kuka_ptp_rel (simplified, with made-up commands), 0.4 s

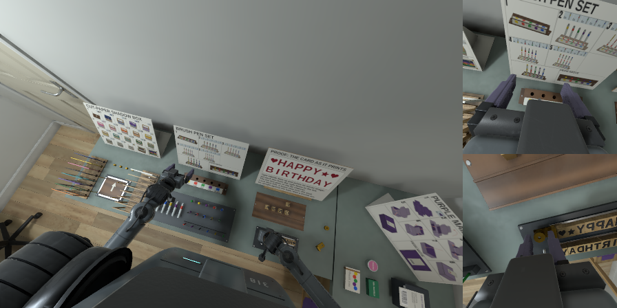R joints -25 37 -45 100 -9 -56 66, 106 -207 44, 0 -1 -100, -6 -100 1, 33. L joints -46 22 -1 123 1 -35 21, 312 300 229, 67 0 -74, 0 -100 0, 94. Torso joints 781. Base. Camera 210 14 1006, 30 8 -95, 26 -97 0

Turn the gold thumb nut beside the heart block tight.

R: PTP_REL {A1 13.20, A2 6.46, A3 -17.51, A4 -0.07, A5 -3.42, A6 1.41, A7 -31.64}
L: PTP_REL {A1 0.03, A2 -0.04, A3 -0.06, A4 -0.01, A5 0.04, A6 -0.01, A7 -0.05}
